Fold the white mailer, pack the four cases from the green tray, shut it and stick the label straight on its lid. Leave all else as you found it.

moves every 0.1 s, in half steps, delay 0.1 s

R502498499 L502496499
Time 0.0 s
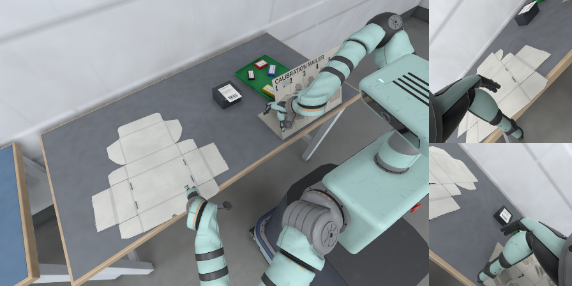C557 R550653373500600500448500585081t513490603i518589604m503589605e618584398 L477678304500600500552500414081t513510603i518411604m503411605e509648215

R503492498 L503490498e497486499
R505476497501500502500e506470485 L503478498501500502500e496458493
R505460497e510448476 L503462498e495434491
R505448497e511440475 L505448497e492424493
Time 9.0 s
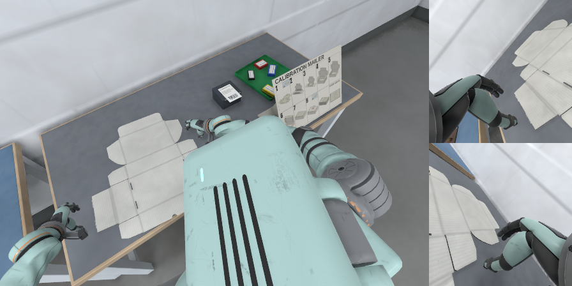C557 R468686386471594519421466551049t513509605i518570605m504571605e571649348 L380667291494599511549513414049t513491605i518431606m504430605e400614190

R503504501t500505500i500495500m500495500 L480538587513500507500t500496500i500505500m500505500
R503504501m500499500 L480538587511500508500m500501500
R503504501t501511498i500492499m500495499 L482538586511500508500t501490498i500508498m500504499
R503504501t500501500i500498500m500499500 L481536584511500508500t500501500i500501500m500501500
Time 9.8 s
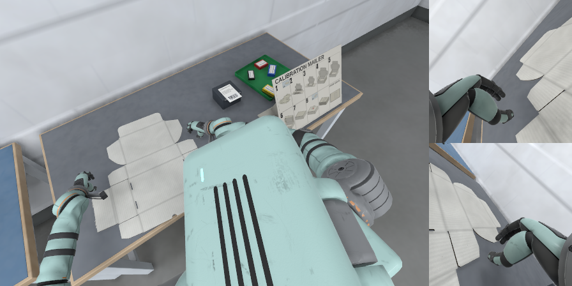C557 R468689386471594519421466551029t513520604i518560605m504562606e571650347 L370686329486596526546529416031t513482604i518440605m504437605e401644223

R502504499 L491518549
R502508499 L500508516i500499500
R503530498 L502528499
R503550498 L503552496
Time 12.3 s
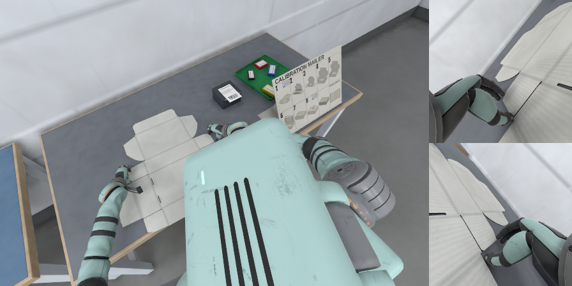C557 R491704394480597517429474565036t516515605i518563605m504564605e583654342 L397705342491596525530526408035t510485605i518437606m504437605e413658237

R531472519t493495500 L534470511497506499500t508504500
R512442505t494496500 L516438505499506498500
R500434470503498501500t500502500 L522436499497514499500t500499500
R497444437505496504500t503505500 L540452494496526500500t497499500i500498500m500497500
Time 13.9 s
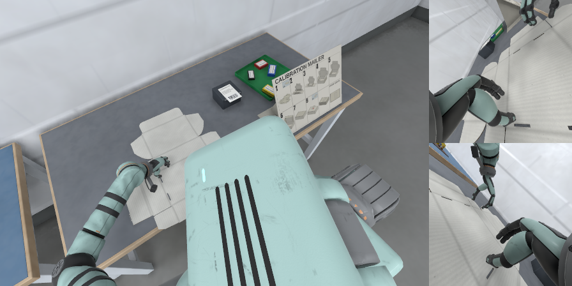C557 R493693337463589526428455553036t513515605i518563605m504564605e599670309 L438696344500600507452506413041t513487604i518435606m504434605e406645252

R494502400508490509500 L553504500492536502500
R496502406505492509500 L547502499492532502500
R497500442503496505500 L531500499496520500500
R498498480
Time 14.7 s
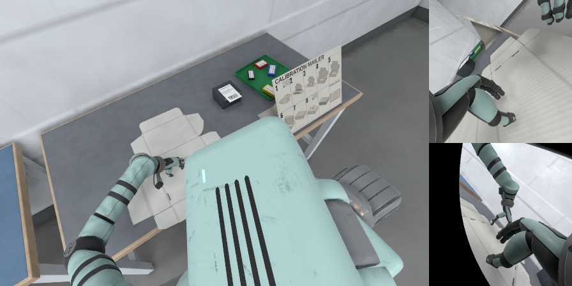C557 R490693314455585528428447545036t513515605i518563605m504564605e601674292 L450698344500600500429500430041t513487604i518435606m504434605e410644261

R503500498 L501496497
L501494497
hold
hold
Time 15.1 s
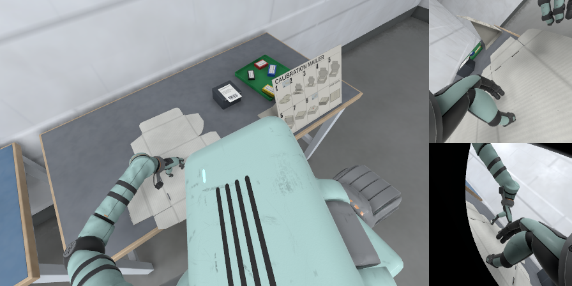C557 R490693314455585528428447545036t513515605i518563605m504564605e601674291 L450697344500600500429500430041t513487604i518435606m504434605e410644261

hold
R496524489e494502494 L498518488
R492550482e492506482 L494538481
R493560488e492506482 L496542484
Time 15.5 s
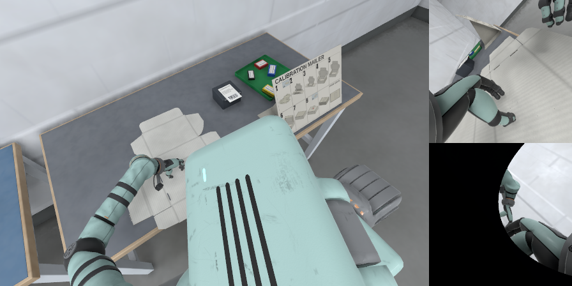C557 R490697313455585528428447545036t513515605i518563605m504564605e601674291 L449700342500600500429500430041t513487604i518435606m504434605e410645260

R496556500e491504491 L499538494
R490536519e485504511 L502522499
R482508533499502498500e477506524 L501512497
R483472530492512491500e470510517 Lt500499500i500499500
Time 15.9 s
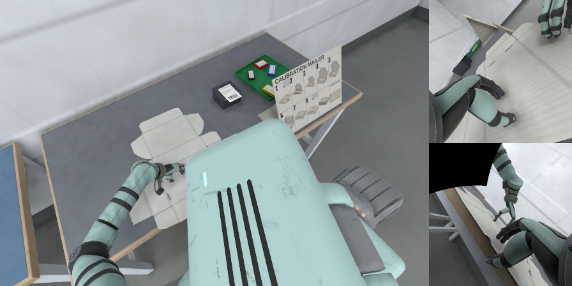C557 R488707315455585529428447545036t513515605i518563605m504564605e598675289 L449706341500600500429500430041t513488604i518435605m504434605e412648258

R488442523488522484500e459516496 Lt500498500
R485436527484526479500t499503499e439520481 Li500498500
R480438534484526479500t499506499e418520477
R476448543482526480500t499509499e405516486 Lt500498500
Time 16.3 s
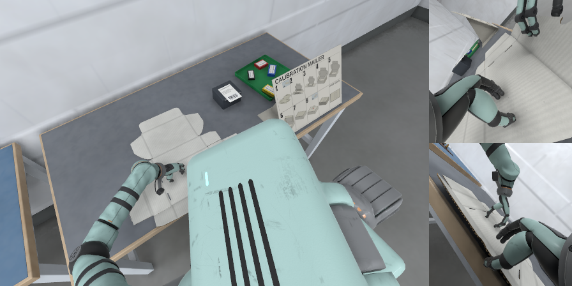C557 R485697321470592526431461561042t513509605i518563605m504564605e589678289 L449706341500600500429500430041t513488604i517435605m504434605e411648258

R473460550479526479500t499510499e399510508 Li501498501m500501501
R469472556479526479500t500511499e399502529 Lt500498501
R468484561480526481500t500511499e405494539
R466500567480524484500t500512499e416488551 Lt500497500
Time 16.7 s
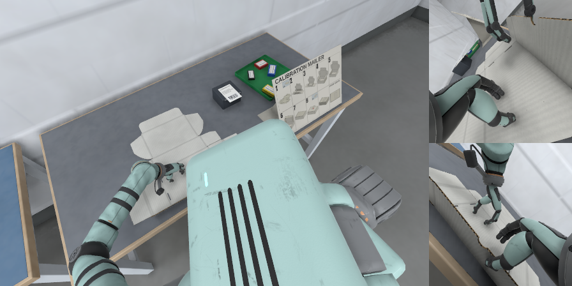C557 R480691331488598515441480578040t512511604i518563605m504564605e569680291 L449706341500600501429500430041t513488605i517435605m504434605e412648258

R466516567481522486500t500512499e431482561
R470528558485514490500t501510499e458480569
R475536546489506492500t501508499e484478573
R481538536493502495500t502507499e496478566
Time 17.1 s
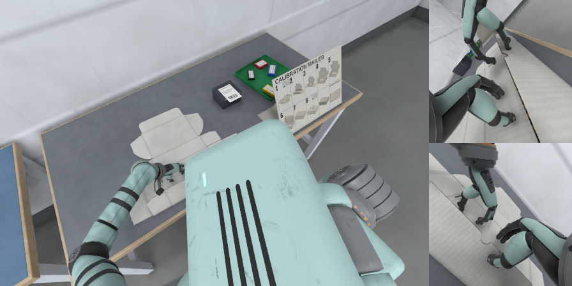C557 R473696343499600503450497587034t511517604i518563605m504564605e555677304 L449706341500600501429501430041t513487604i518434606m504434605e411648258

R489534529495500498500e502482554 Lm499502500
R495532519497500499500e509490532 Li501499500
Rt504516499
Rt505519499
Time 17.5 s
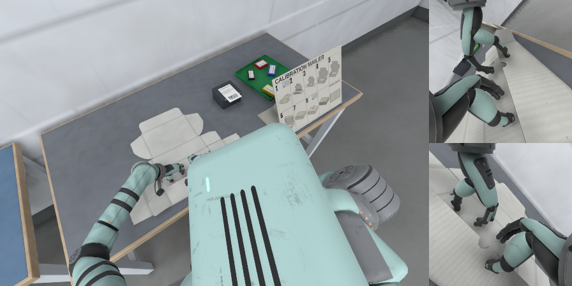C557 R471698347501600498450502587043t510507604i518563605m504564605e553673314 L449706341500600501429501430041t511487604i518434606m503434605e412648258

R505518504t505521499 Lm501502500
R517494481510500506500t506523499e536504512
R530470456517498509500t504510500i500498500m500497500e554504518 Lt502498501
R537470438518496511500t501497500i500492500m500491500e556510498 Lm501502500
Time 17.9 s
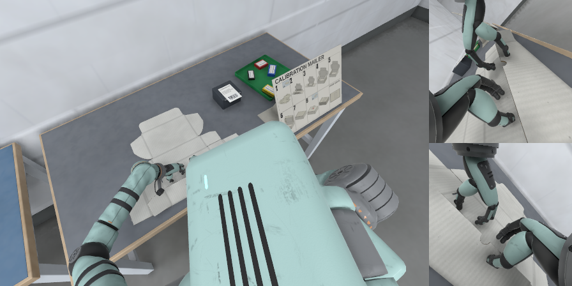C557 R473697344500600501450499587032t513519604i518563605m504564605e555673315 L449706341500600501429501430041t512487604i519434605m503434605e412648258

R540482432515496510500t499490500i500489500m500488500e550516474 Li499499500
R538498433511500508500t499500500i500496500m500497500e546518463 Lt501497500m500501500
R534508442507504505500t500512499i500499499m500501499e536514462
R520506466t500515498i500500499m500502499 Li498500500
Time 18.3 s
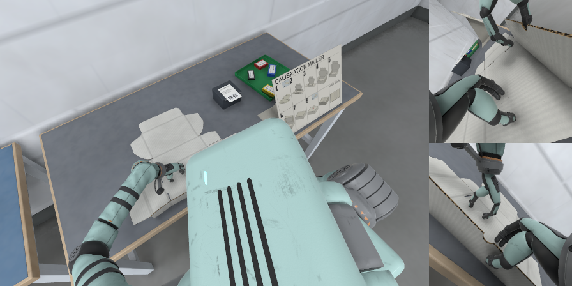C557 R481694330493599511450487586027t513515604i518555605m504555605e566676311 L449706341500600500429500430040t513487605i519434605m504435605e411648258

R507502487t500501500i500498500m500497500
R501500497t500500501i500498501 Lt501497500m499500500
Rt500501501i500498501m500496500
Rt500503500i500496500m500495500
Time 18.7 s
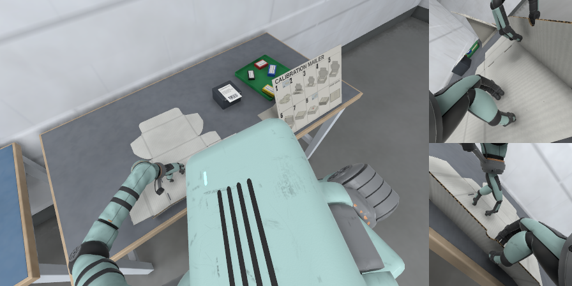C557 R482695327493599512451486586019t513522604i518554605m504554605e568677308 L449706341500600500429500430040t513487605i517434605m503436605e411648258

Rt500504500i500495500m500495500 Lm500499500
Rt500504500i500495500m500495500
Ri500495500m500495500 Lt500497499
Rt500504500i500495500m500495500 Lm500499500
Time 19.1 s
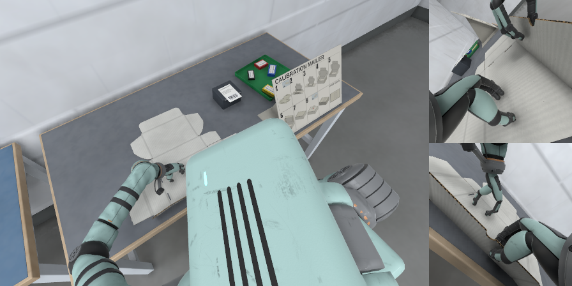C557 R482695327493599512451486586009t513527604i518549605m504548605e568677308 L449706341500600500429500430040t513487605i517434605m503435605e411648258

Rt499504500i500495500m500495500 Li500501499
Rt500502500i500495500m500499500
Rt501509497i500495497m500498498 Li500501500m500499500
Rt502518493i499489494m500496497
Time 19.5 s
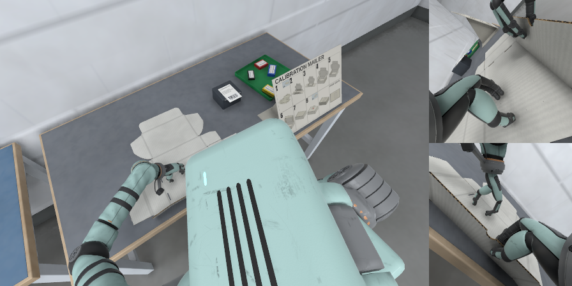C557 R482695327493599512451486586002t513529605i518544606m504544605e568677308 L449706341500600500429500430041t513487604i517434604m503435605e411648258

Rt503527486i498485490m500492495 Lt500496501i500501501m500499501
Rt503525488 Lm500498501
Ri498484492m501491496
Rt503524488
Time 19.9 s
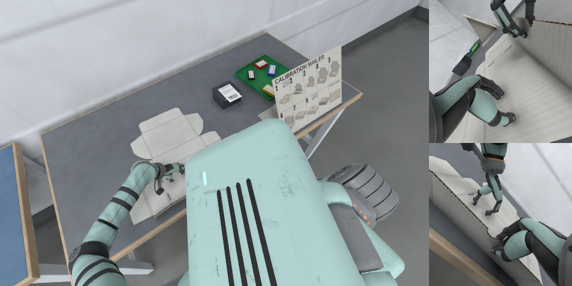C557 R482695327493599512451486586000t513532603i519542604m502543604e568677308 L449706341500600500429500430040t513487605i517434605m503434605e411648258

hold
hold
L497468499i501501500
L491430500503498501500
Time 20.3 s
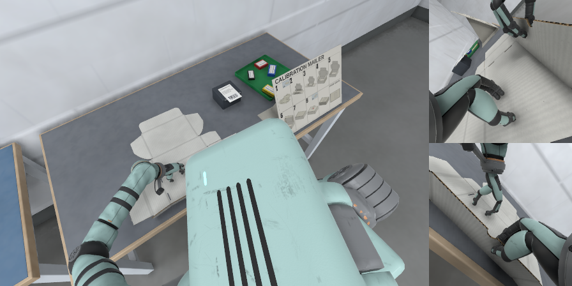C557 R482695327493599512451486586000t513532604i518542604m503543604e568677308 L449705341500600500429499430039t513486605i517434605m503434605e411648258

L464426502512490498500t500501500m500501500
L436448501522484494500t500502500i500499500
L422474500528482493500t500503500
L415490499529480495500
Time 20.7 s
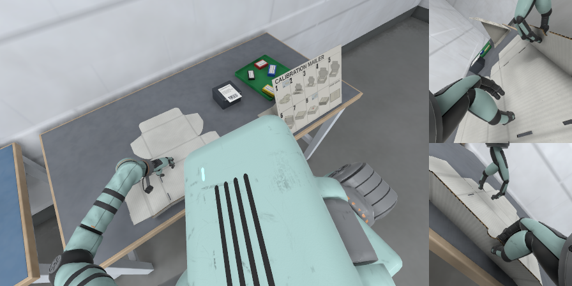C557 R482695328493599512451486586000t513532604i518542604m503542604e568677308 L439692342502599511435510425038t513485605i518435605m503434605e405643253

L411498501529480495500
L414500502529480495500
L414498502529480495500
R503494501 L415500504529480495500
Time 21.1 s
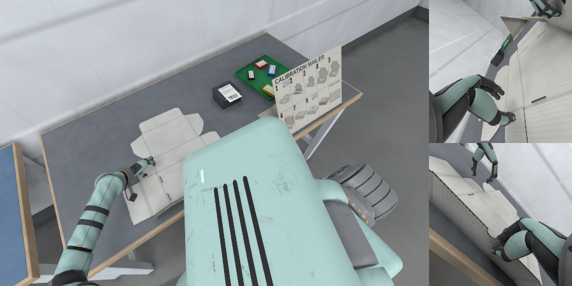C557 R482695327493599512451486586000t513532604i518542604m503542604e568677308 L419692344503594533448529420040t513487605i518434605m503434605e404646241

R502476503 L418504505530480497500
R498456505 L424514504529480498500
R497448506 L455538505520486498500
R497450506e473500497 L488558507509492500500
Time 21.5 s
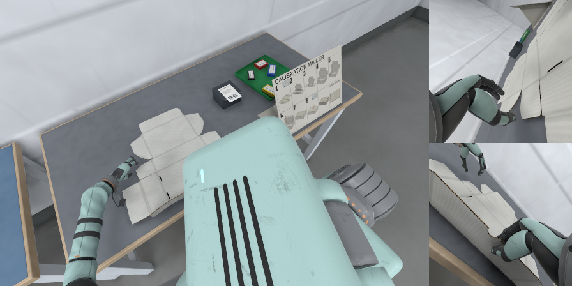C557 R482687328493599512451486586000t513532603i518542604m503543604e565677306 L401696346500585553461549422040t513487605i518434605m503434605e411656237

R500468504 L513542511
Rt502524488m501491494 L529514516
L536500519
R503504498 L532496516
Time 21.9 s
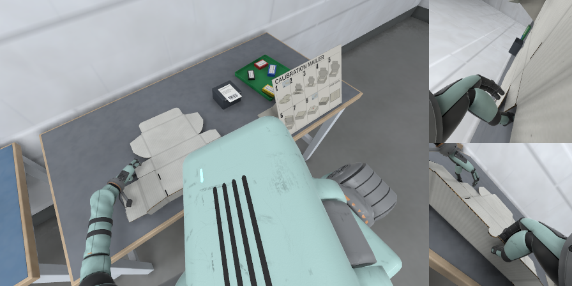C557 R481684329493599512451486586000t513533603i518542604m504543604e563677306 L405702348499584554462549422040t513487605i518434605m503434605e415660240

R506534494 L521496509
R506564490 L511498503
R507562492e529496516
R506544494e520496516 L505492502500502500500
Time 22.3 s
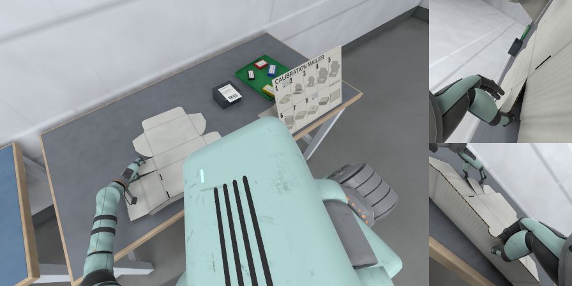C557 R482693328493599512451486586000t513532603i518542605m505542604e567677307 L408702350499584554462549422041t512488605i518434605m503434605e416660241

R505522497 L517474509490508506500t500499499
R503516498t503525487m499493497 L530458517477516513500
L542454527472516516500t501498499
L554458534472516516500
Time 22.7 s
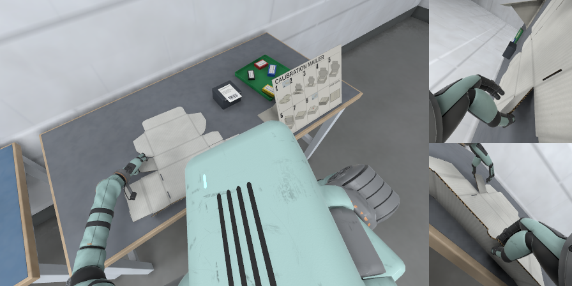C557 R483696327493599512451485586000t513531604i518541604m504541603e569677308 L413696352497589545453538421041t512488604i518434605m503434605e411654244

L561468539470514517500t502498500
L565482539470514517500
L566500541475510516500
L566518541478508517500t501498501
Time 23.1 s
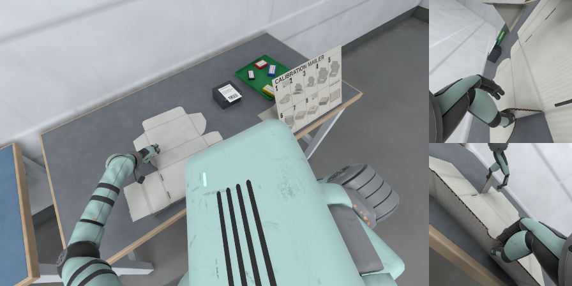C557 R482696327493599512451486586000t513531604i517540604m504541603e569677308 L426691360489596526441515421041t513487604i518434605m503434605e408643258

L558532534482504512500
L545540527489502509500
L531540519494500506500
L521536513
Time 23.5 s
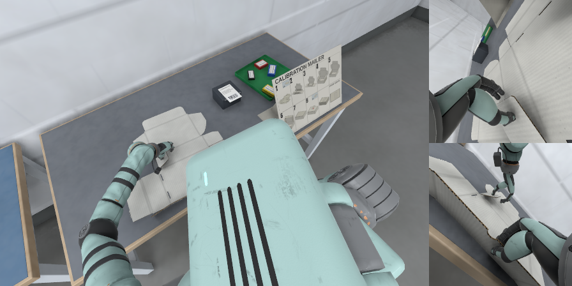C557 R482696327492599512451486586000t513531604i517540604m504541603e569677308 L437699366481597515438500421040t513487605i518434605m503434605e416643272

L510520506
L503498501501500497500
L499458494499500494500
L495422487497500490500e460466486
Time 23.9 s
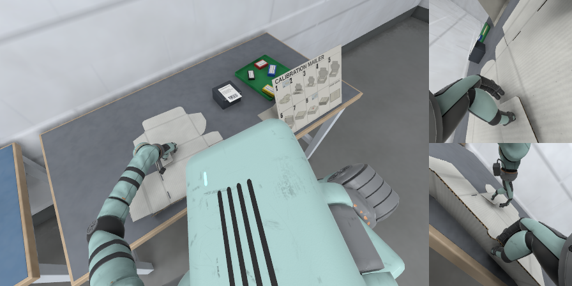C557 R482696327492599512451486586000t513531604i517540604m504541603e569677308 L439701367482597514438500421040t513486605i518434605m503434605e420644274

L494408478495500487500e453458481
L497412465496498484500t500501500
L499442441498492488500
L502472417499486489500t499501500
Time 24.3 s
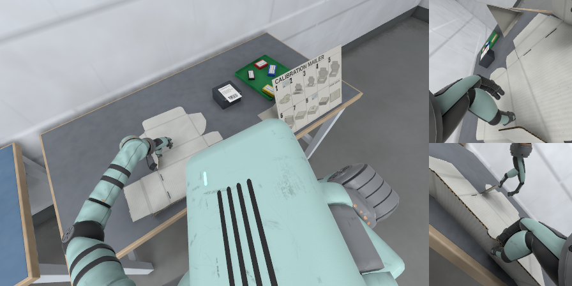C557 R482696327492599512451486586000t513531604i517540604m504541603e569677309 L438683360490599512440504420040t513486605i518434605m503434605e410637269

L505490406499484489500
L505498403500482491500
L505502403498482492500
L505504403498484492500
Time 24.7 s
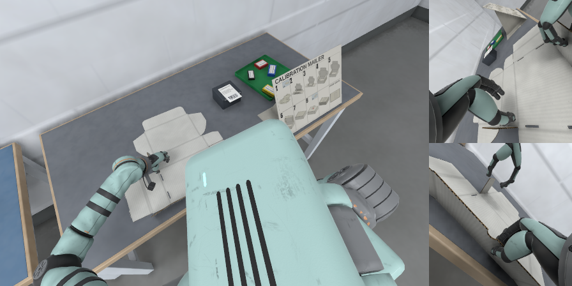C557 R482696327493599512451486586000t513531604i517540604m504541603e569677309 L439682340495599512451508413040t513487605i518434605m503434605e401638251

L505504403500484491500
L507504402500482491500
L507502402501482493500
L507502402499484494500
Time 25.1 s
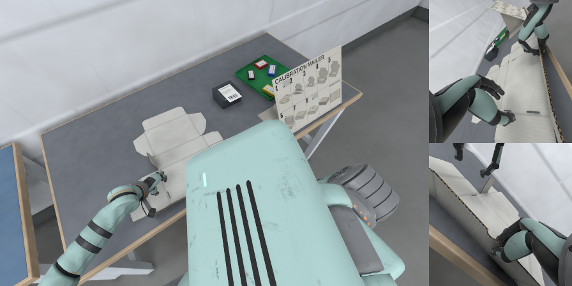C557 R482696327493599512451486586000t513531604i517540604m504541603e569677309 L440683316499599512465511407040t513487605i518434605m503434605e397638225

L505504403498484492500
L505504410500484491500
L505502444500490496500
hold
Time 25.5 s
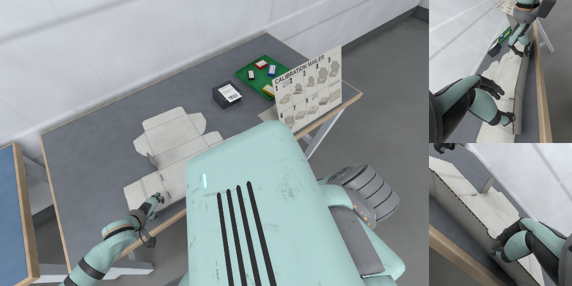C557 R483696327493599512451486586000t513531604i517540604m504541603e569677309 L441684298503599512475513404040t513487605i518434605m503434605e398634209

hold
hold
hold
hold
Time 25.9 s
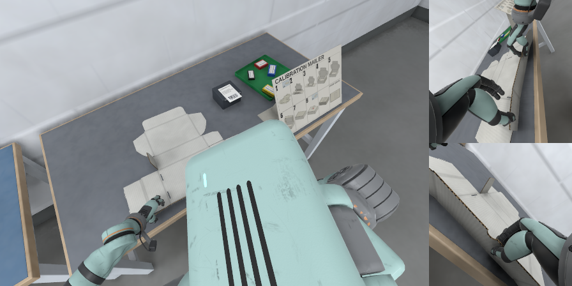C557 R482696327493599512451486586000t513531604i517540604m504541603e569677309 L441684298503599512476512404040t513487605i518434605m503434605e399634207

L498500505
hold
hold
hold
R500510504 L496536514500504500500
